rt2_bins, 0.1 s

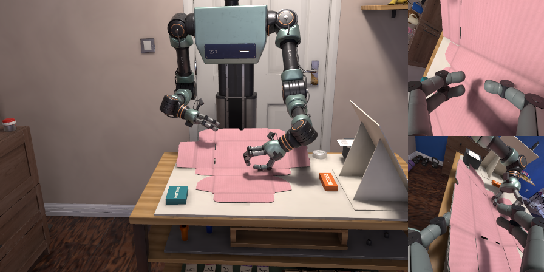R 354 -27 124, 19 91 -37, 87 2 49, 67, tips 0 -44 142, 12 41 142, -12 40 142. L 528 120 39, -9 -79 -60, -48 57 -67, 26, tips 0 20 128, 12 -23 131, -12 -23 131. Base. Camera 1827 218 592, -93 -19 -32, -19 98 -3

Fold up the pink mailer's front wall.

0 139 129 140 129 139 128 123 128 128 128 128 128 128 128 128 128 128 128 128 128 128 128 181 128 129 128 128 128 128 128 128 128 128 128 128
